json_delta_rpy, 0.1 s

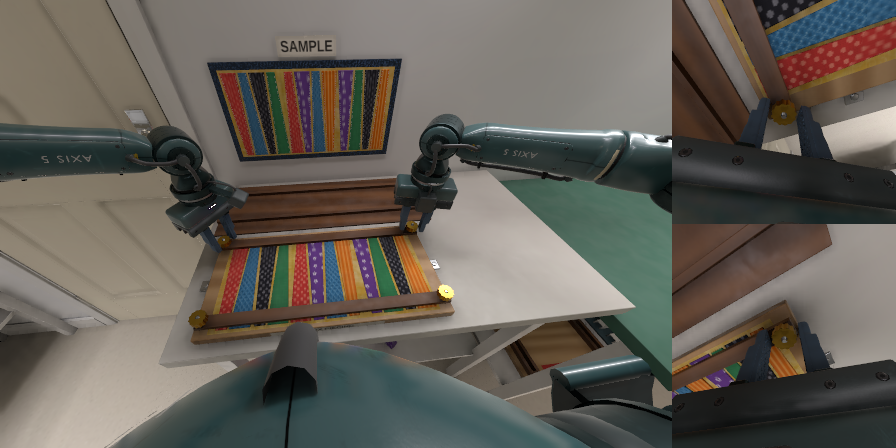R 452 -240 44, 0 0 -100, -29 -96 0, 33. L 464 188 44, 0 0 -100, -82 58 0, 33. Base. Head -8 45. Camera 110 -11 416, 70 -10 -71, -14 -99 0

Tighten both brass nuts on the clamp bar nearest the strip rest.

{"right": {"position": {"x": -0.7, "y": 0.0, "z": -0.2}, "rotation": {"roll": 0.1, "pitch": -0.2, "yaw": 12.2}}, "left": {"rotation": {"roll": 0.0, "pitch": 0.0, "yaw": 11.8}}}
